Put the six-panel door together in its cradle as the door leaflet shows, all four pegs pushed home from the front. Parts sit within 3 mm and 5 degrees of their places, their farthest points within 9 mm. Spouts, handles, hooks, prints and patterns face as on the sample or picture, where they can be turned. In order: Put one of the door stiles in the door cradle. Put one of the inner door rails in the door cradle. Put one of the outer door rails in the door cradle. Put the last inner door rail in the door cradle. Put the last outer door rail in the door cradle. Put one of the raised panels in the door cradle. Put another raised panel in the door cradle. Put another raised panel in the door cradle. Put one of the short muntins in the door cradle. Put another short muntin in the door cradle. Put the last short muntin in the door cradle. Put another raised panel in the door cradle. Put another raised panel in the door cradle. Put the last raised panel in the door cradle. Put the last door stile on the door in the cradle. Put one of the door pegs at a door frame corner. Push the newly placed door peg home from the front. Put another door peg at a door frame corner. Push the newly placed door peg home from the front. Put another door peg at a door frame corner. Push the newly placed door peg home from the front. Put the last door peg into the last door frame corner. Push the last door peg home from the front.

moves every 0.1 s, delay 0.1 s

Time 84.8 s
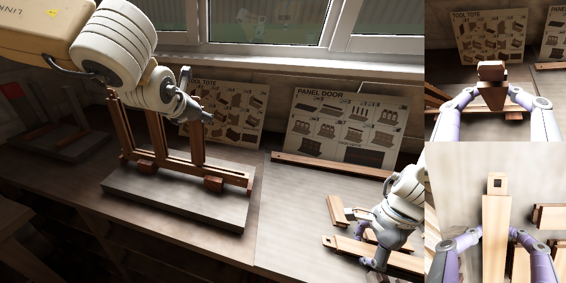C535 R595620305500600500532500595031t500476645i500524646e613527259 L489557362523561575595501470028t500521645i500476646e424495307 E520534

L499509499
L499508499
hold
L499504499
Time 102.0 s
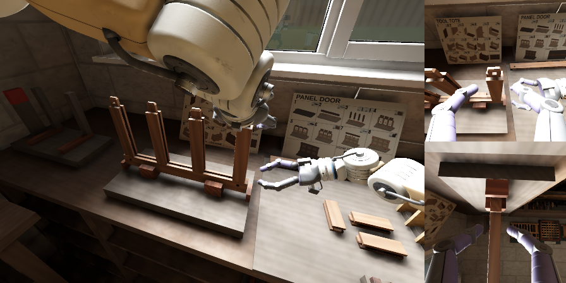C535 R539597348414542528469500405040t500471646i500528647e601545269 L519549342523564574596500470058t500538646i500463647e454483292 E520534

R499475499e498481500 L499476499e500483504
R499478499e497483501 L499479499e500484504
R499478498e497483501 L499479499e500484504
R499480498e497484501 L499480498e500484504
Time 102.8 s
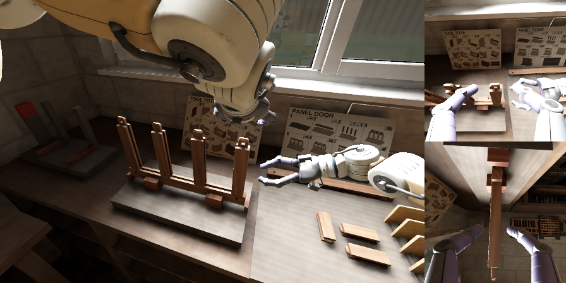C535 R540595349414542528469500405040t500471646i500528647e601547269 L519547343523564574596500470058t500538646i500463647e454486295 E520534

R499480498e497484501 L499480499e500484504
R499480498e497484501 L499480499e500484504
R499479499e496483501 L498480499e501484504
R499478498e497483501 L498480499e500484504
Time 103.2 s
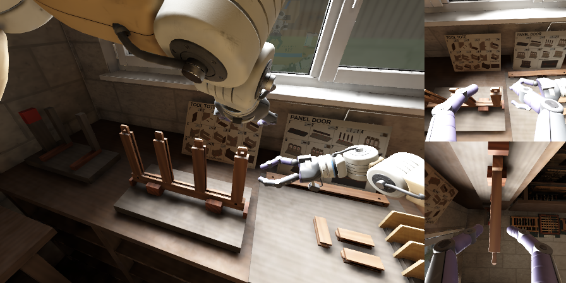C535 R540596349414542528469500405040t500471646i500528647e601547269 L519548343523564574596500470058t500538646i500463647e454487296 E520534

R499479498e497484501 L499480499e501484504
R499480498e496484501 L499479498e501484504
R499479498e496483501 L499479498e501484504
R499478498e497482501 L499478499e501483504
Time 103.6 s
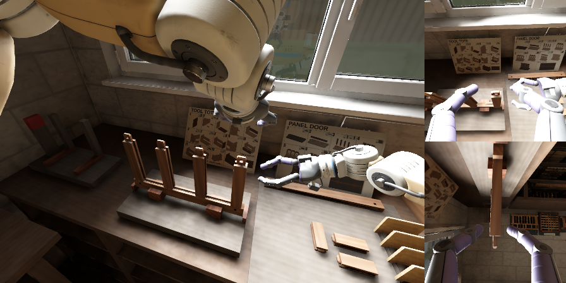C535 R540596350414542528469500405040t500471646i500528647e601548269 L519548343523564574596500470058t500538646i500463647e454488297 E520534

R499477498e497482501 L499478499e501483504
R499477499e496482502 L499478499e500483504
R499479498e496483502 L499480499e501485505
R499480498e496483502 L499480499e501485505
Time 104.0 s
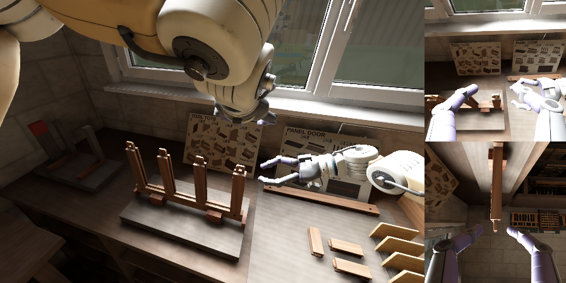C535 R540596350414542528469500405040t500471646i500528647e601548269 L519548343523564574596500470058t500538646i500463647e454488299 E520534

R499479499e496483502 L499479499e501484505
R499480498e496484502 L499480498e501485505
R499482498e496485502 L499483498e502486506
R499486498e495489502 L499487498e502488505
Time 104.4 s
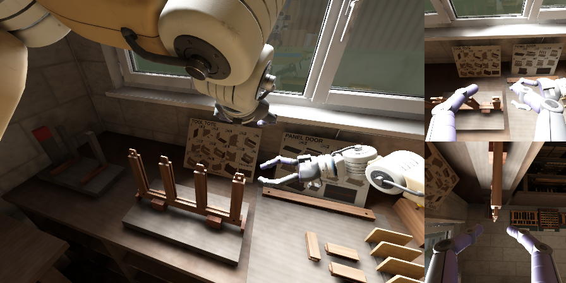C535 R540596350414542528469500405040t500471646i500528647e601548269 L519548344523564574596500470058t500538646i500463647e454490300 E520534

R499491498e495495502 L499492499e501493503
hold
hold
hold
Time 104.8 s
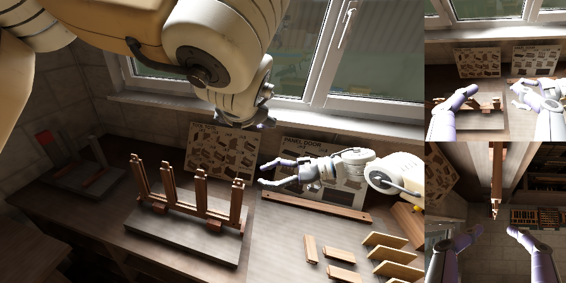C535 R540598350414542528469500405040t500471646i500528647e601550269 L519550344523564574596500470058t500538646i500463647e455491301 E520534

hold
hold
E498501
E484504
E458510
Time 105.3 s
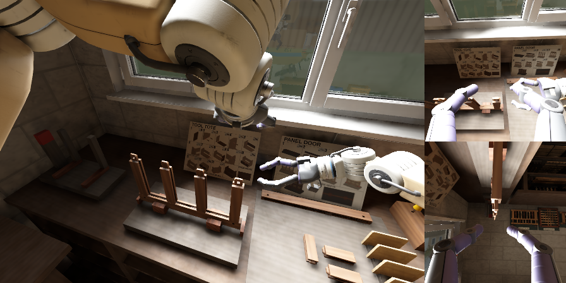C535 R539598350414542528469500405040t500471646i500528647e601550270 L519550344522564574596500471058t500538646i500463647e454491301 E520534

L499498498 E425517
E394523
E369529
E352533
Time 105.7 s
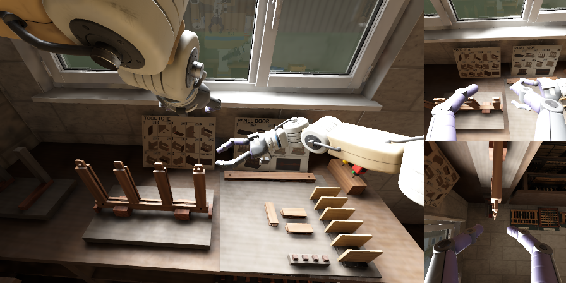C539 R498596357409542498502500400040t500471646i500528647e582548301 L481548344497564577600500503058t500538646i500463647e434489282 E501539

E346534
E351533
E365530
E388525
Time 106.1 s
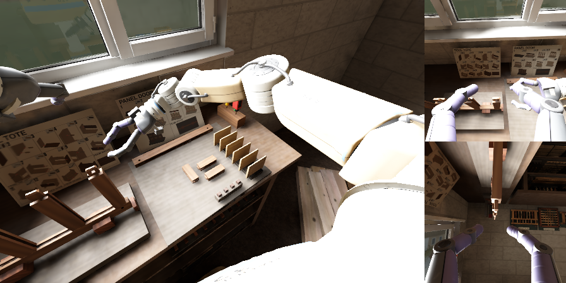C547 R420593330429542443563500422040t500471646i500528647e521545337 L414545310451564559577500564058t500538646i500463647e415486232 E463547

E420518
E454510
hold
hold
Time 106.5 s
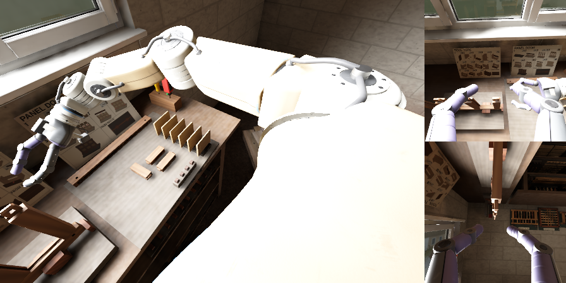C551 R392592300452542423584500446040t500471646i500528647e485544339 L393544278434564540552500585058t500538646i500463647e419485205 E444551

hold
hold
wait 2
R507501502500502500500t500493500i500507500
R513505507500505500500t500481500i500519500
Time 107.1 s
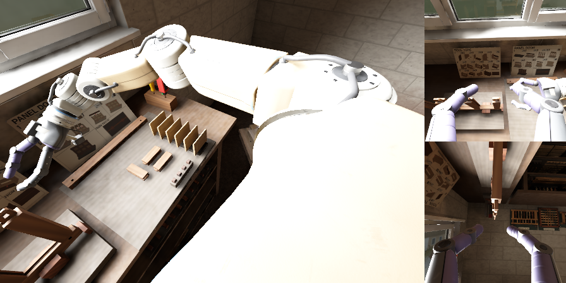C552 R391592297454542422586500449040t500471646i500528647e482544339 L392544276433564538550500587058t500538646i500463647e420485203 E443552

R524511515500509500500t500471500i500530500
R534516523501513500500t500465500i500536500
R542521529500516500500t500471499i500530499
R547524531500518500500t500484499
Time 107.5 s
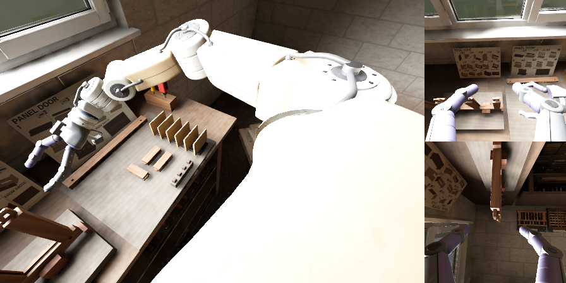C552 R400597304444543429578500438098t500442647i500556648e496544350 L392544276433564538550500587058t500538646i500463647e420485203 E443552

R548525532500518500500t500494499
R548525532500518499500
R547525531500518499500
R547525531500519500500
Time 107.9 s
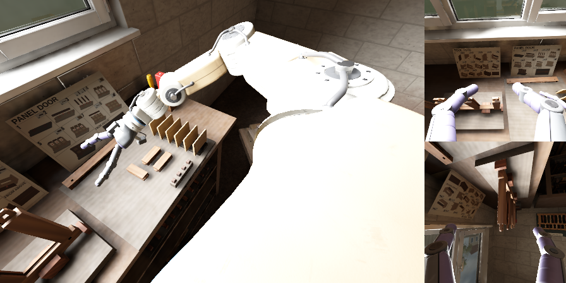C552 R419608319426543448558500418126t500425646i500574646e521550361 L392544276433564538550500587058t500538646i500463647e419485203 E443552

R546525531500519500500
R546525532500519500500e541505498
R547526533500519500500
R545524532500518500500
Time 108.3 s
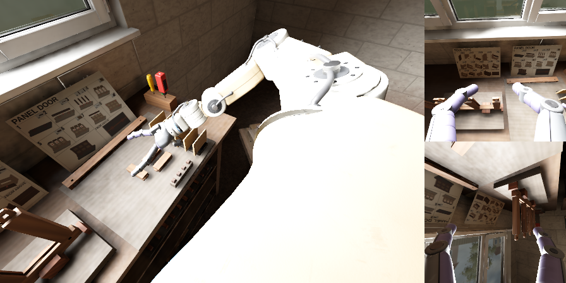C552 R439620335415543471532500405126t500425646i500574646e543554362 L392544276433564538550500587058t500538646i500463647e419485203 E443552

R546525532500519500500
R546525531500519500500
R545525532500519500500
R545525532501519500500
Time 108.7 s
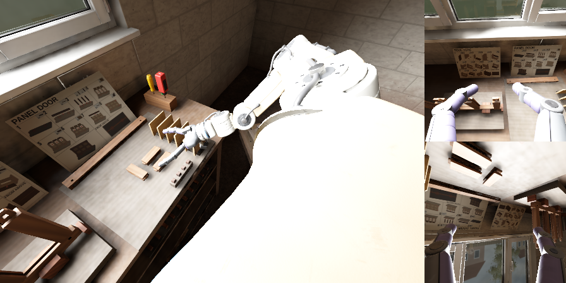C552 R459632350410544496504499400126t500425646i500574646e556556359 L392544276433564538550500587058t500538646i500463647e418485203 E443552

R546525532501520500500
R545525532500520500500e503516493
R544525532500520500500
R542524530501519500500
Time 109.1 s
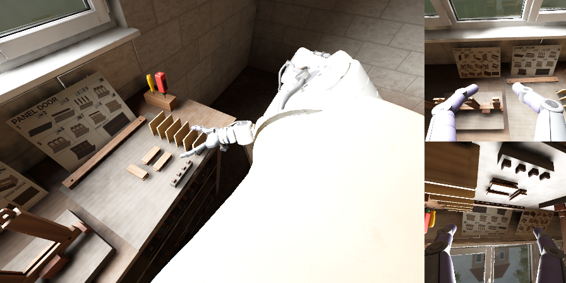C552 R479643366413544522475500403126t500425646i500574646e560562355 L391544276433564538550500587058t500538646i500463647e418485203 E443552

R535523525501516500500
R526521519500512500500
R514518510500508500500
R504515503
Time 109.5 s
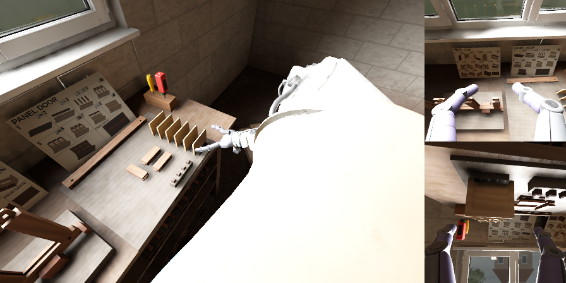C552 R495654378420544541454500411126t500425646i500574646e560570351 L391544276433564538550500587058t500538646i500463647e418485203 E443552

R500508499
hold
hold
hold
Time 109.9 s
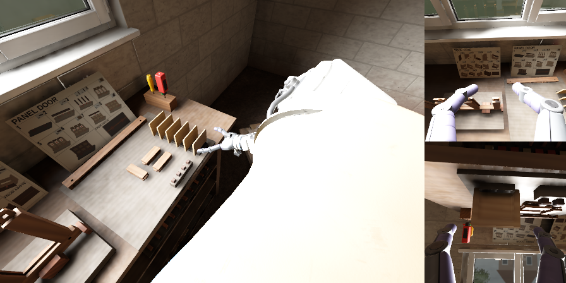C552 R496658379422544544451500413126t500425646i500574646e559575349 L391544276433564538550500587058t500538646i500463647e418485203 E443552

hold
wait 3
R496501500
R493505502
R488510505
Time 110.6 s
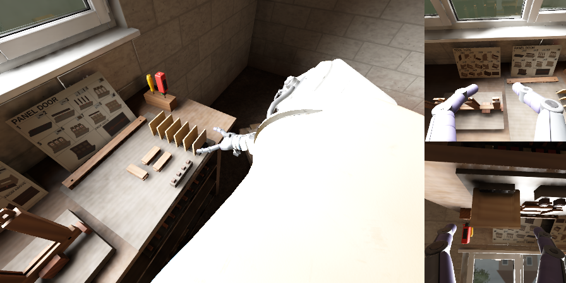C552 R496659380422544544451500413126t500425646i500574646e559575349 L391544276433564538550500587058t500538646i500463647e418485203 E443552

R484514506
R484514507500500499500
R487511506
R490508504
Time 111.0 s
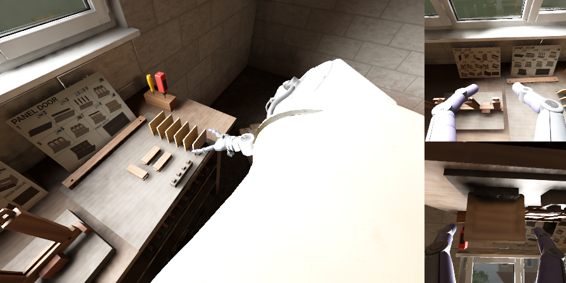C552 R489665383422544544451500413126t500425646i500574646e554581346 L391544276433564538550500587058t500538646i500463647e418485203 E443552

R494505502
R497502501
hold
hold
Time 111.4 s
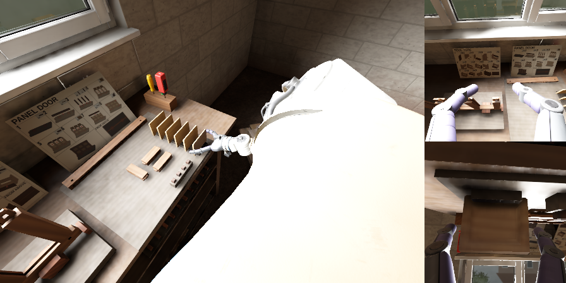C552 R486668385422545544451500413126t500425646i500574646e551584344 L391544276433564538550500587058t500538646i500463647e418485203 E443552

hold
Rt500513500i500488500
hold
Rt500508500i500494500
Rt500507502i500488503
Rt500521503i500466502
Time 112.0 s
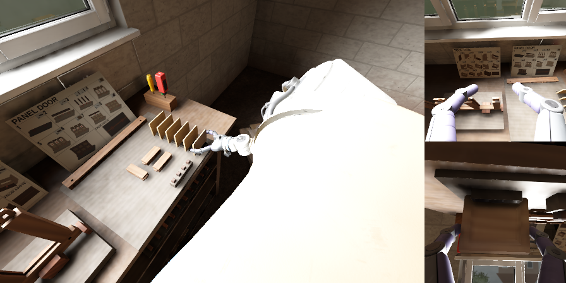C552 R486668385422545544451500413111t500436646i500564647e551584344 L391544276433564538550500587058t500538646i500463647e418485203 E443552

Rt500536500i500445495
Rt500538499i500444493
Rt500538498i500444492
Rt500535499i500448494
Rt500531499i500452496
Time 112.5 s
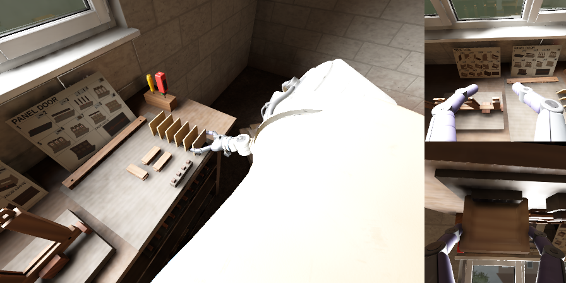C552 R486668385422545544451500413105t500439647i500561648e551584344 L391544276433564538550500587058t500538646i500463647e418485203 E443552

Rt500527500i500458498
Rt500523500i500464499
Rt500520501i500469500
Rt500518502i500473501
Rt500515502i500477501
Rt500514501i500479501
Rt500513501i500481501
hold
Rt500512502i500483502
Rt500511502i500484502
Rt500510502i500485502
R500494498 L503502497500499498500t500488500i500511500
R500488498t500512502i500483502 L507507497500497495500t500492499i500512498e506497504
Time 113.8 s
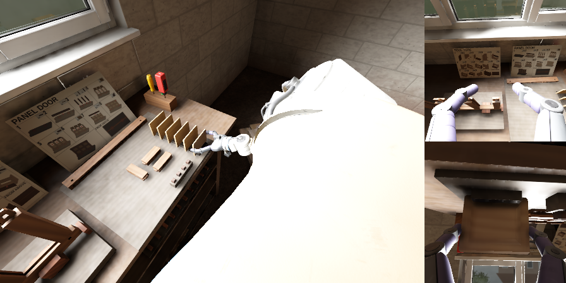C552 R486668385422545544451500413107t500438647i500561647e551584344 L392544275433564538550500587057t500537646i500463647e418485203 E443552

R500477499i500482502 L514515498499494490500t500497500i500504500e513494508
R501464499t500513502i500481502e509468520 L524526497498490483500t500498500i500502500e517496513
R498459494500497500500i500480502 L532537497497486476500t500486497i500519495e517498516
R493461486500492500500t500514501 L535543496496483472500t500496500i500503500e512503517
